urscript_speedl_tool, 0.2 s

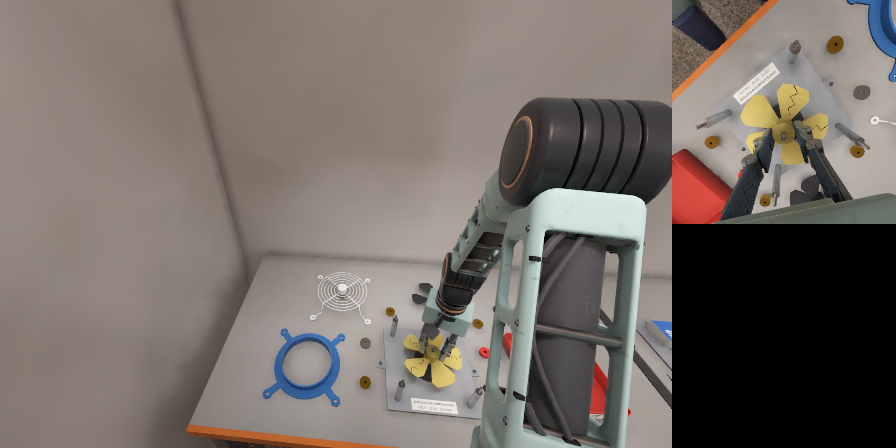R 251 676 388, 0 100 0, -88 1 47, 36. Base. Camera 1574, 0 59 81, 100 0 0

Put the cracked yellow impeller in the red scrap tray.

speedl(in_tool([0.000, 0.000, 0.000, 0.00, 0.00, 0.00]), a=5)
rq_move(208)
set_base([0.000, 0.000, 0.00])
